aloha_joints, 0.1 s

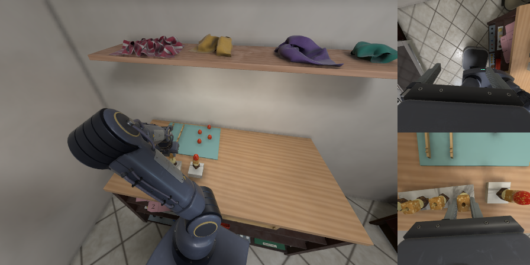R joints -37 42 -86 120 37 32 4, 353 -426 964, 9 -25 -96, -94 -35 1, 28. L joints -12 3 6 77 -20 105 13, 370 246 1284, 0 0 -100, 0 -100 0, 110. Torso joints 557. Base. Head -64 43. Camera 8 -74 1576, 32 -65 -69, -90 -44 0
[-0.207, 0.046, 0.097, 1.352, -0.350, 1.836, 0.227, 1.00, -0.646, 0.732, -1.507, 2.087, 0.639, 0.561, 0.069, 0.26, 0.557, 0.000, 0.000, 0.000, -1.119, 0.756]

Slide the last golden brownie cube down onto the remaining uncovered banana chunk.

[-0.207, 0.047, 0.097, 1.352, -0.350, 1.836, 0.227, 1.00, -0.646, 0.733, -1.507, 2.086, 0.638, 0.562, 0.069, 0.36, 0.557, 0.000, 0.000, 0.000, -1.119, 0.756]
